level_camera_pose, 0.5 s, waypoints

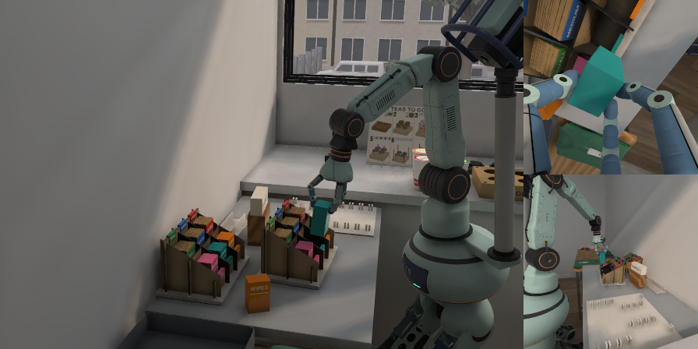R 203 537 1459, -13 99 4, 93 14 -33, 33, tips 0 -47 146, 12 7 146, -12 7 146. Base. Camera 750, 0 29 96, 100 -1 0
R551634615487599504593514467033t500500500i500500500m500500500 B500500500

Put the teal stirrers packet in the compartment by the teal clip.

R546635625486599505594515468019t500507499i498495498m501496499
